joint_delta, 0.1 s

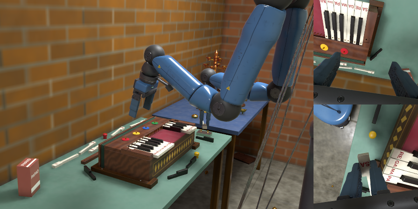R joints 7 -5 104 0 -99 56, 407 -255 164, 1 0 -100, 89 46 0, 20. L joints -10 11 109 0 -105 10, 534 136 301, 27 -5 -96, 1 100 -5, 94. Torso joints 832. Base. Camera -102 1233 677, 44 -86 -27, -88 -47 4

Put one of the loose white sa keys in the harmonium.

R453518498501478467481
